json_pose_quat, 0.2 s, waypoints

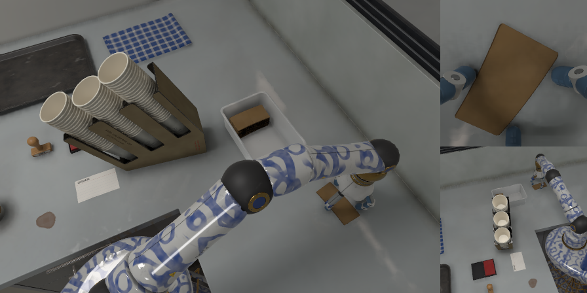R 522 -412 14, 0 0 -100, 79 -61 0, 83, tips 0 -50 146, 43 25 146, -43 24 146. Base. Camera 114 -208 831, 48 20 -86, 35 -94 -3
{"arm": {"position": [0.522, -0.412, 0.014], "rotation": [0.001, -0.898, -0.439, 0.002], "gripper": 0.083, "thumb": [0.000, -0.050, 0.146], "index": [0.043, 0.025, 0.146], "middle": [-0.043, 0.024, 0.146]}, "base": [0.000, 0.000, 0.000]}

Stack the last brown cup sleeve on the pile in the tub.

{"arm": {"position": [0.523, -0.411, 0.013], "rotation": [0.001, -0.898, -0.439, 0.003], "gripper": 0.075, "thumb": [0.000, -0.044, 0.147], "index": [0.038, 0.022, 0.147], "middle": [-0.037, 0.022, 0.147]}, "base": [0.000, 0.000, -0.001]}
